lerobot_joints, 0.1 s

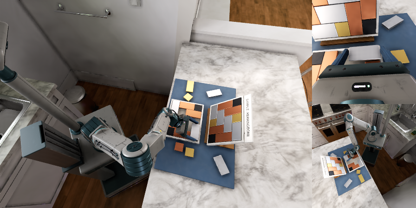R joints -112 -55 -114 130 -135 69 -57, 562 -220 64, 62 -54 -57, -66 -75 0, 98. Torso joints 560. Base. Camera 242 -425 988, 19 45 -87, 89 -46 -4
{"j1.pos": -111.8, "j2.pos": -55.0, "j3.pos": -113.9, "j4.pos": 130.0, "j5.pos": -134.7, "j6.pos": 68.8, "j7.pos": -57.0, "grip.pos": 89, "t1.pos": 559.5, "forward.pos": 0.0, "left.pos": 0.0, "turn_left.pos": 0.0}

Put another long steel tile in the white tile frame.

{"j1.pos": -112.0, "j2.pos": -55.4, "j3.pos": -114.2, "j4.pos": 130.0, "j5.pos": -135.2, "j6.pos": 69.0, "j7.pos": -56.8, "grip.pos": 79, "t1.pos": 559.5, "forward.pos": 0.0, "left.pos": 0.0, "turn_left.pos": 0.0}
